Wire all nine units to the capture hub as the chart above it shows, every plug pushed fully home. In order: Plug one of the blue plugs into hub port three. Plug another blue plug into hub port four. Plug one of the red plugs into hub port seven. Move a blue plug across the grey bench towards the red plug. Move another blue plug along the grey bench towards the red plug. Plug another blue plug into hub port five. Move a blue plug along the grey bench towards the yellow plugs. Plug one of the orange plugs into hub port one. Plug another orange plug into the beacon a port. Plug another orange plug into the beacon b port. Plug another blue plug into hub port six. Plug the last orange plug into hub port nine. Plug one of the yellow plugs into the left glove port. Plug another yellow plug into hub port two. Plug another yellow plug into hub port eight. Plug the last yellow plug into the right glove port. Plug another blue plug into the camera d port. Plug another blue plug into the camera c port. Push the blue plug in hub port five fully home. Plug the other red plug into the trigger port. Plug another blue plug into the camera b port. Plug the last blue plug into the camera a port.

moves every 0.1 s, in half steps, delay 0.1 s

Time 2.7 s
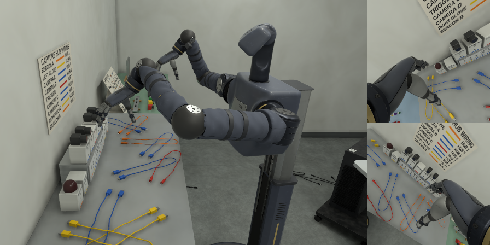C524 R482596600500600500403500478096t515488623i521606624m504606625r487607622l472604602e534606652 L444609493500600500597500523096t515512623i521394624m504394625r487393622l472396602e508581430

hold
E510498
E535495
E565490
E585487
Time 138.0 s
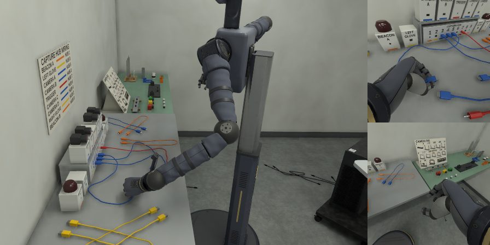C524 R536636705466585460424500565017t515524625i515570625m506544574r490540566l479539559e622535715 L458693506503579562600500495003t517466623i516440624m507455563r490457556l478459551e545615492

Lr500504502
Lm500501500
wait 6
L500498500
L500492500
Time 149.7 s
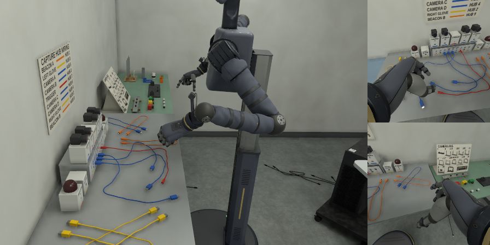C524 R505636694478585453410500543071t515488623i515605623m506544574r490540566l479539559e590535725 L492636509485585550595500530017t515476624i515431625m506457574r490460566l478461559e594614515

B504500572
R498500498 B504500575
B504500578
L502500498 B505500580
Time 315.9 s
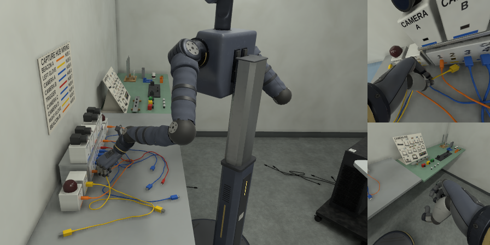C524 R560636685454585475452500587017t517524606i517569608m506543574r490540566l479539560e631614608 L423685518492599512584500554000t515460625i517450625m507456570r490460562l479460556e504609475

Lm500500497l500500498
Lm500500497r500499497l500499498
L500498500m500500497l500499498
L502486499m500500497r500499498l500499498e494488490
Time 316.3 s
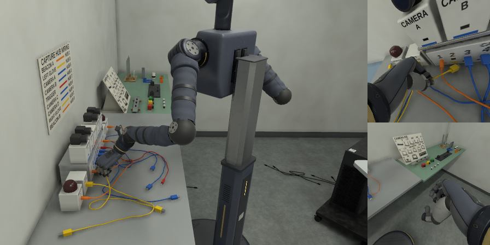C524 R560636685454585475452500587017t517524606i517569608m506543574r490540566l479539560e631614608 L423685518492599512584500554000t515460625i517450625m507456566r490460559l479460554e504609475

L504472499m500499498l500499498e496480484
L507460497r499499499
L511454496499502498500m500499499
L518450497500504500500r500499499
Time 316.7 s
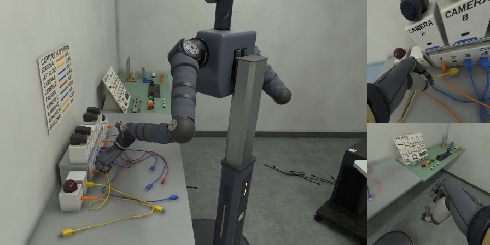C524 R560636685454585475451500587017t517524606i517569608m506543574r490540566l479539560e631614608 L424680518492599512584500554000t515460625i517450625m507455563r490459557l478458551e504605472

L527452498500506500500r500498499
L537458496500510500500
L545466495500514500500
L550478491502516499500e554464486
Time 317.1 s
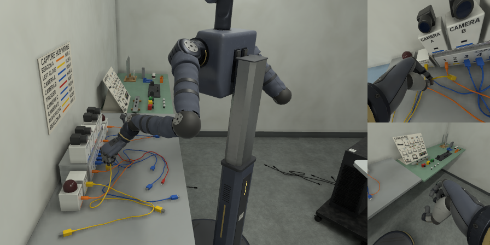C524 R560636685454585475452500587017t517524606i517569608m506543574r490540566l479539560e631614608 L430669517493599512587500550000t515460625i517450625m507455562r490457556l478458551e508598468

L551490489502516499500e575478501
L551502487500516500500e581484510
L546512487500516500500e569484512
L535516486500514500500e556488511
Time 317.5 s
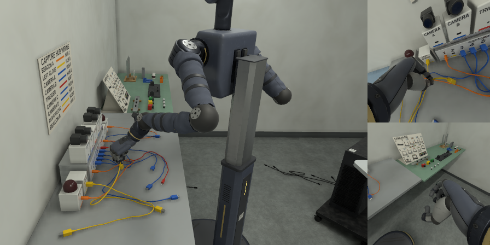C524 R560636685454585475452500587017t517524606i517569608m506543574r490540566l479539560e631614608 L441667515495599513592500539000t515460625i517450625m507455562r490457556l478458551e523592467

L525516488500512500500e549498516
L515510494
L506502498
hold
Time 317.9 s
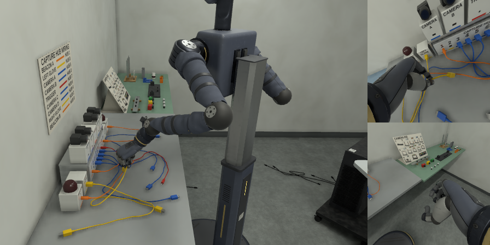C524 R560636685454585475452500587017t517524606i517569608m506543574r490540566l479539560e631614608 L447670513496599514595500531000t515460625i517450625m507455562r490457556l478458551e533591470

hold
hold
hold
hold
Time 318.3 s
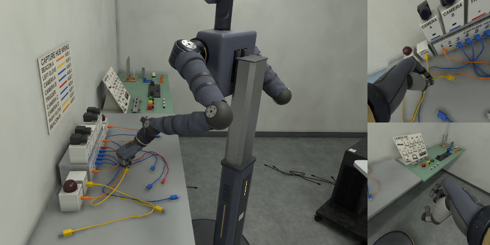C524 R560636685454585475452500587017t517524606i517569608m506543574r490540566l479539560e631614608 L447670513496599514595500531000t515460625i517450625m507455562r490457556l478458551e533590470

hold
hold
hold
hold
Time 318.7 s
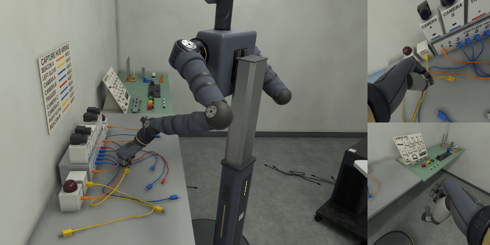C524 R560636685454585475452500587017t517524606i517569608m506543574r490540566l479539560e631614608 L447670513496599514595500531000t515460625i517450625m507455562r490457556l478458551e533590470

L507500502500490500500e527522526
L513500501500480500500e551542549
L519500504500472500500e550542553
L520502503500470500500e534532543
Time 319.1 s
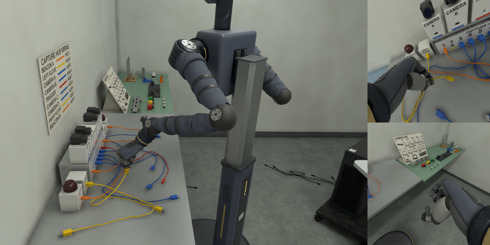C524 R560636685454585475452500587017t517524606i517569608m506543574r490540566l479539560e631614608 L448670513495599513593500538000t515460625i517450625m507455562r490457556l478458551e539595475

L520504503500470500500e528528541
L519508499500468500500i509540473e531530546
L521516494500470500500e529528549
L522526490500476500500e527520543
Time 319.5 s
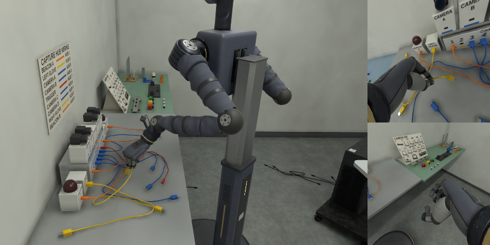C524 R560636685454585475452500587017t517524606i517569608m506543574r490540566l479539560e631614608 L453670513492599512581500559000t515460625i517450625m507455562r490457556l478458551e546602485

L520534486498484501500e520512531
L517538483498492501500
L516540481499496498500
L516540479
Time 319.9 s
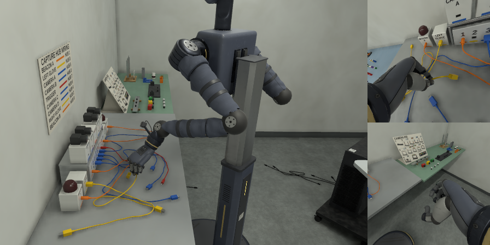C524 R560636685454585475452500587017t517524606i517569608m506543574r490540566l479539560e631614608 L457678510490599510572501569000t515460625i517450625m507455562r490457556l478458551e551605492

L514538482500500500500
L513538484500502500500
L511534485500504500500
L508526488
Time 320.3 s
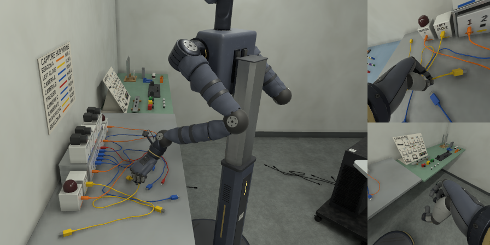C524 R560636685454585475452500587017t517524606i517569608m506543574r490540566l479539560e631614608 L460686506491599510572500569000t515460625i517450625m507455562r490457556l478458551e553605494

L504514494
hold
L500500500
hold
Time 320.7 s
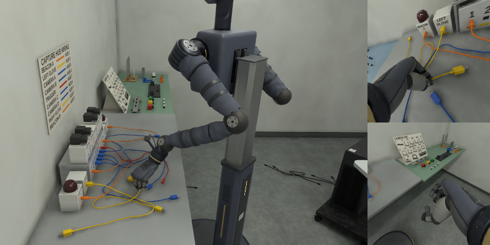C524 R560636685454585475452500587017t517524606i517569608m506543574r490540566l479539560e631614608 L461690505491599510573500568000t515460625i517450625m507455562r490457556l478458551e553605494

hold
L500504500t506458475
L500508500t504469484i506529483m500501503r500501502l500501501
L500508500t501492495i501506496m500502507r500501504l501502505
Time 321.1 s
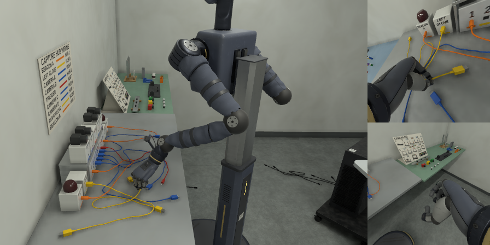C524 R560636685454585475452500587017t517524606i517569608m506543574r490540566l479539560e631614608 L462690505491599510573500568000t515460625i517450625m507455562r490457556l478458551e553605494

L500504500t500509499i498486500m500500508r500504507
Lt500511500i498485500m500499507r500502508l501502507
L500498500t500512501i498484501m500500505r500501505l500501504
L500486500t500506501i499493501m500501504r500499503e498490490
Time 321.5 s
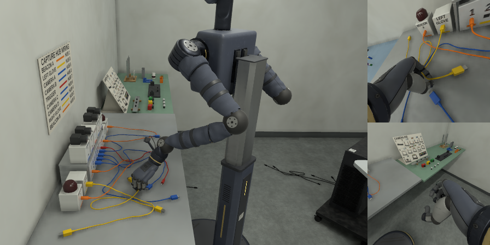C524 R560636685454585475452500587017t517524606i517569608m506543574r490540566l479539560e631614608 L462691505491599510573500568002t515465624i516441625m507456571r490460563l479461557e553606495

L500472500i500499500m500500501l500500501
L500456500t500499500i500502500m500500501r500500501
L499444498
L500458500
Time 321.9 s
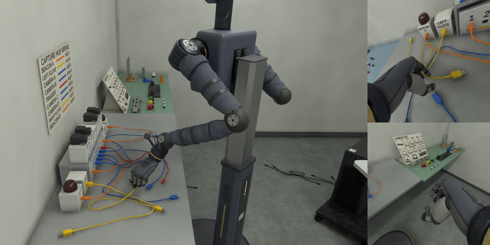C524 R560636685454585475451500587017t517524606i517569608m506543574r490540566l479539560e631614608 L462685505491599510573500568011t515471625i515435625m507456574r490459566l479461559e553602492

L500480500
hold
hold
L498500501
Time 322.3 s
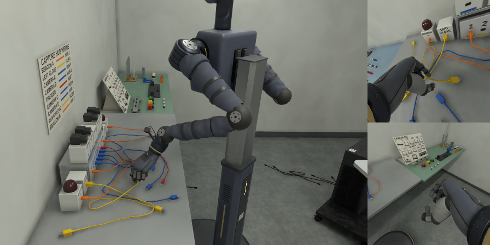C524 R560636685454585475452500587017t517524606i517569608m506543574r490540566l479539560e631614608 L462680505491599510573500568010t515471624i515436625m507456574r490460566l479461559e554600491

hold
hold
hold
hold
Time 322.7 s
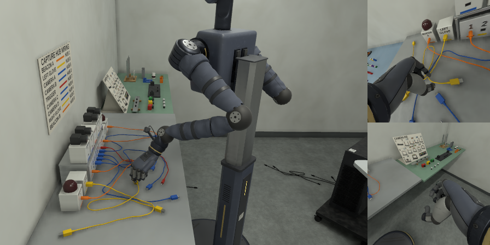C524 R560636685454585475452500587017t517524606i517569608m506543574r490540566l479539560e631614608 L461680505491599510573500568010t515471624i515436625m507456574r490460566l479461559e554600491

L497500503500502500500 B500500502
R496500500 B500500504
R494500500500498500500 L497500503 B500500507
R492500501 L498500505500502500500 B500500509
R492500501500498500500 L495500508 B500500512
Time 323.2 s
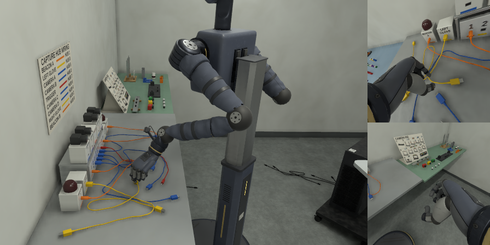C524 R558636685455585474450500587017t517524606i517569608m506543574r490540566l479539560e631614609 L462680504491599510573500568010t515471624i515436625m507456574r490460566l479461559e555600491

R492500501500498500500 L493500509500502500500e491504493 B500500513
R492500501500498500500 L489500512500504500500 B500500515
R494500500500498500500 L489500517500506500500 B500500517
R494500500 L487500519500506500500 B500500518
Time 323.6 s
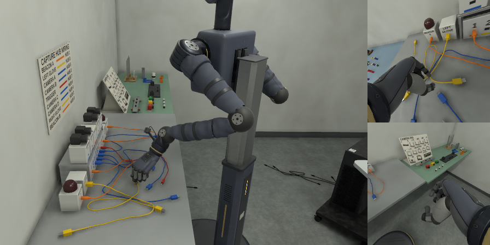C524 R552636685456585471445500584017t517524606i517569608m506543574r490540566l479539560e629615614 L463680503490599510572500569010t515471624i515436625m507456574r490460566l479461559e556601490

R494500500500498500500 L485500519500506500500 B500500519
L483500522500508500500 B500500520
R496500499 L482500524500508500500 B500500522
R496500499 L482500525500508500500 B500500523
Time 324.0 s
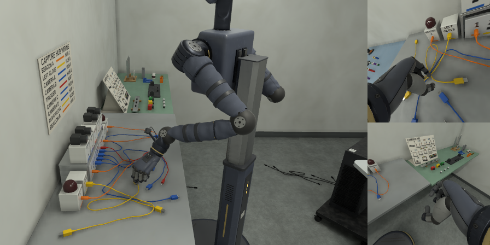C524 R544636685458585468440500580017t517524606i517569608m506543574r490540566l479539560e626615620 L464680502490599510571500570010t515471624i515436625m507456574r490460566l479461559e558604490

R496498501500498500500 L481500525500508500500 B500500523
L479500527500508500500 B500500523
R498500500 L479500529502508500500e478514492 B500500523
L479500528502510500500e478514490 B500500523
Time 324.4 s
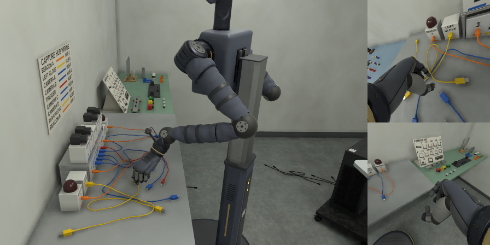C524 R535636684461585465433500575017t517524606i517569608m506543574r490540566l479539560e622615626 L464680502490599509571500571010t515471624i515436625m507456574r490460566l479461559e560608490

L478500528500510500500e479516495 B500500522
L478500528500508500500e480518499 B500500522
R502500500 L479500527500508500500e480516499 B500500521
L481500526500510500500 B500500520
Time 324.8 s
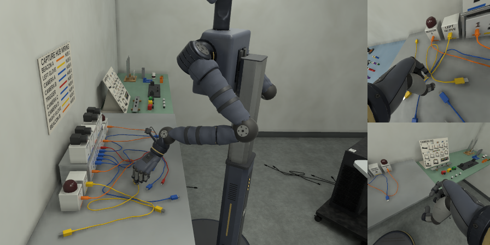C524 R527636682464585462428500570017t517524606i517569608m506543574r490540566l479539560e618615630 L464679502490599510571500571010t515471624i515436625m507456574r490460566l479461559e561611490

R504500502500502500500 L480500526500510500500 B500500519
L482500524500508500500 B500500518
R504500500 L484500523500506500500 B500500516
R506500502500502500500 L483500521500506500500 B500500514
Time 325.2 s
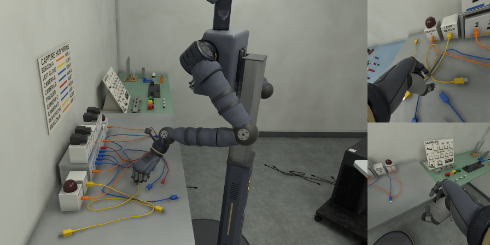C524 R521636681466585461425500566017t517524606i517569608m506543574r490540566l479539560e614615634 L464680502490599510571500570010t515471624i515436625m507456574r490460566l479461559e562615490

R506500502 L485500521500506500500 B500500512
R506500502 L487500518500506500500 B500500511
R506500502500502500500 L488498514500506502500 B500500509
R508500502 L490500512 B500500506
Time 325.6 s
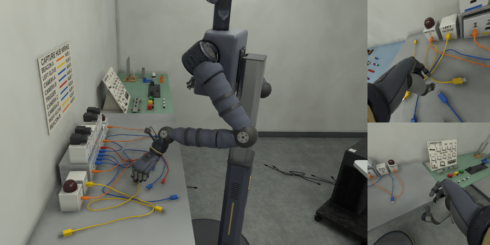C524 R518636680467585460423500564017t517524606i517569608m506543574r490540566l479539560e613615635 L463680503490599510572500570010t515471624i515436625m507456574r490460566l479461559e562618491

R508500502500502500500 L492500512500504500500 B500500503
R508500502 L494500510
R508500502500502500500 L496500506
L498500504
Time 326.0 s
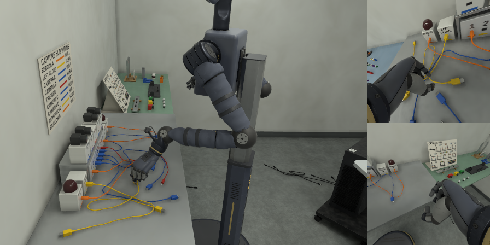C524 R518636680467585460423500564017t517524606i517569608m506543574r490540566l479539560e613614634 L462680504490599510573500568010t515471624i515436625m507456574r490460566l479461559e561619492

R502500500 L498500502500502500500
R502500500 Le496498488
hold
hold
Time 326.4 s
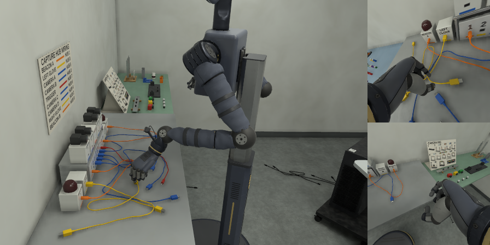C524 R519636680466585460423500564017t517524606i517569608m506543574r490540566l479539560e613614634 L461680505490599510574501568010t515471624i515436625m507456574r490460566l479461559e560619491

hold
L486496516490502502500t500504500i500496500e480514502
L472492532478504504500e462528506
L466496540474504514500e464528514
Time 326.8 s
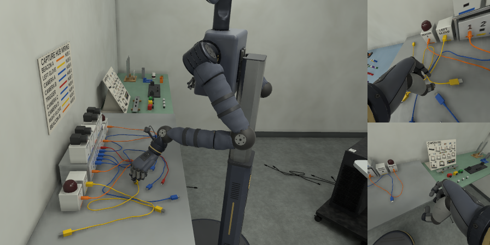C524 R519636680466585460423500564017t517524606i517569608m506543574r490540566l479539560e613614634 L460679506490599507574503567010t515471624i515435625m507456574r490460566l479461559e559620491

L468504542474508526500e476518508
L480504534486514536500e500498496
L494500520500518542500e526480488
L506500508514522540500e542464480
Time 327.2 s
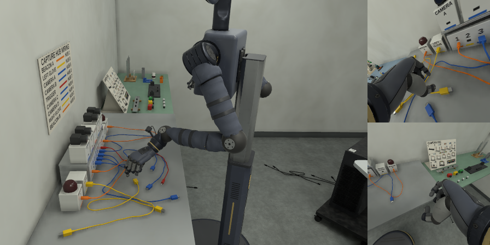C524 R519636680467585460423500564017t517524606i517569608m506543574r490540566l479539560e613614634 L453679514472596491575527560015t515475624i515432625m507456574r490460566l479461559e554624492

L512500500524528534500e540456468
L516498490532528524500e528450450
L518498482536528512500
L518500476540524498500
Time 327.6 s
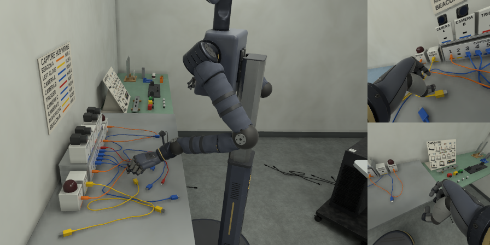C524 R519636680466585460423500564017t517524606i517569608m506543574r490540566l479539560e613614634 L454678515449585514577538551015t515475624i515432625m507456574r490460566l479461559e562615485

L518502474540520486500
L514504476536516478500e460444416
L510508480530512474500e438444410
L504518486520508476500e440464436
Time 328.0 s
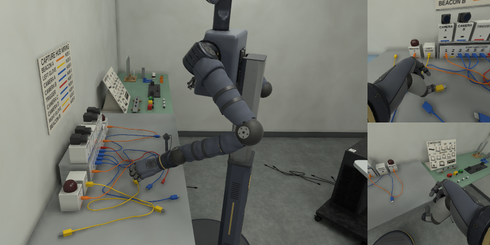C524 R519636680466585460423500564017t517524606i517569608m506543574r490540566l479539560e613614634 L459679512461580545587517546015t515475624i515432625m507456574r490460566l479461559e558603468

L500526494512504482500e454486464
L500516500
L502504500500500498500
hold
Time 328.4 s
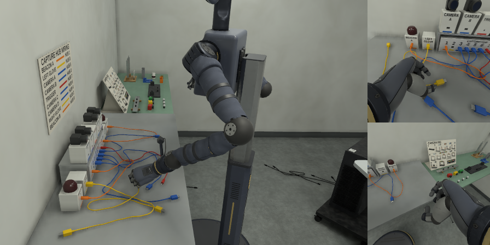C524 R519636680466585460423500564017t517524606i517569608m506543574r490540566l479539560e613614634 L459683510473579556590500543015t515475624i515432625m507456574r490460566l479461559e549598459

hold
hold
hold
L492506518
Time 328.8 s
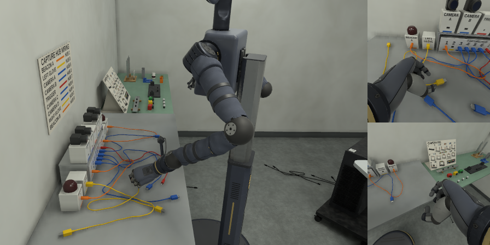C524 R519636680466585460423500564017t517524606i517569608m506543574r490540566l479539560e613614634 L460683510473579555590500544015t515475624i515432625m507456574r490460566l479461559e549598459

L486512534
L484520536500500498500
L486526530
L490528518
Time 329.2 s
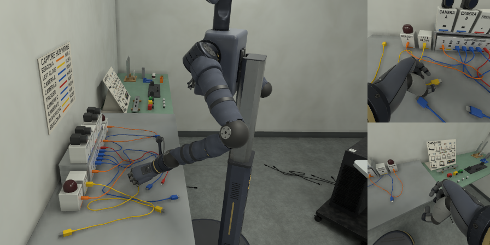C524 R519636680466585460423500564017t517524606i517569608m506543574r490540566l479539560e613614634 L457685516473579556590500544015t515475624i515432625m507456574r490460566l479461559e545603461

L496526510
L500522504
L500516502
L500510500
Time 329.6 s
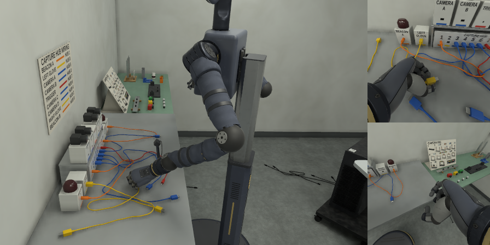C524 R519636680466585460423500564017t517524606i517569608m506543574r490540566l479539560e613614634 L456691519473579555590500544015t515475624i515432625m507456574r490460566l479461559e544608465

L500506498
L500504498
L500504500
hold
hold
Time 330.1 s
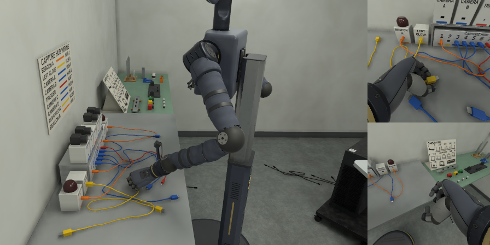C524 R519636680466585460423500564017t517524606i517569608m506543574r490540566l479539560e613614634 L456692519474579556590500544016t516475624i515432625m507456574r490460566l479461559e544609465

Lt499494500i500504500
L500502500
hold
Lt499495500i500505500
Lt499495500
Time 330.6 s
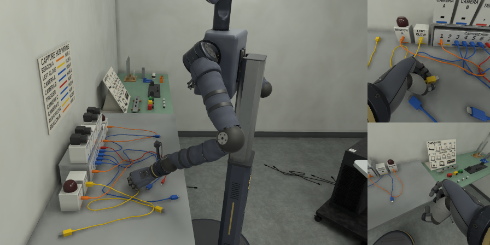C524 R519636680466585460423500564017t517524606i517569608m506543574r490540566l479539560e613614634 L456692519474579556590500544010t516470625i516435625m507456574r490460566l479461559e544609465

Lt499495500i500505500
Lt498494500i500505500
Lt499492498i501507498
Lt501476490i504523490m500500497r500500498l500499498
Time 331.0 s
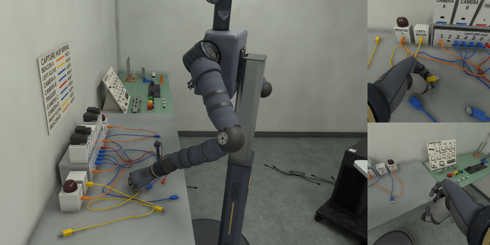C524 R519636680466585460423500564017t517524606i517569608m506543574r490540566l479539560e613614634 L456692519473579556590500544005t516467626i515438626m507456574r490460566l479461559e544609465

Lt504462480i507535480r500500497l501500497
Lt504458476i508538477m500500497l501499497
Lm500500497r500500497l501499497
Lt504459477m500500497r500500497
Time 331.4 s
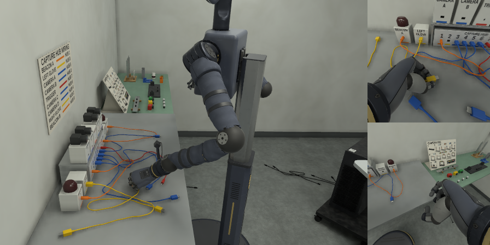C524 R519636680466585460423500564017t517524606i517569608m506543574r490540566l479539560e613614634 L456692519474579556590499544002t517465624i516440625m507456571r490460563l479461557e544609465

Li508538477m500500497l500500498
Lm500500497r500500497l500500498
hold
Lm500500497r500499497l500499498
hold
Lm500500497r500499498l500499498
Lm499504498r500503501l502503502
